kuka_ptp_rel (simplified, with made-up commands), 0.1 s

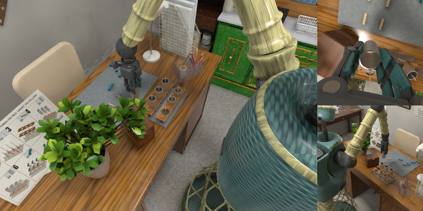R joints 147 9 4 119 -20 -29 28, 639 -241 216, 0 0 -100, -21 -98 0, 38. Torso joints 647. Base. Camera 296 335 942, 21 -56 -80, -95 -32 -3

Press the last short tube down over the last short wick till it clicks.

PTP_REL {A1 1.99, A2 0.00, A3 -0.65, A4 2.96, A5 -0.18, A6 1.05, A7 0.10}
GRIP(0.2)
